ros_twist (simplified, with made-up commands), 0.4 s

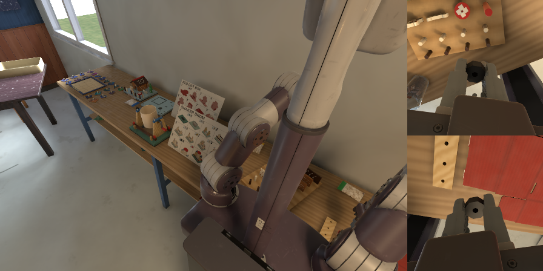R 403 -255 182, 0 0 -100, 39 -92 0, 22. L 433 56 267, 0 1 -100, -60 -80 0, 22. Base. Camera -287 -46 993, 57 50 -65, 66 -75 0

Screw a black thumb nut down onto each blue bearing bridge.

right_twist: {linear: {x: 0.000, y: 0.002, z: 0.000}, angular: {x: 0.00, y: 0.00, z: 0.00}}
right_gripper: {position: 0.000}
left_twist: {linear: {x: 0.000, y: 0.003, z: 0.000}, angular: {x: 0.00, y: 0.00, z: 0.00}}
left_gripper: {position: 0.000}
cmd_vel: {linear: {x: -0.009, y: 0.120}, angular: {z: 0.000}}
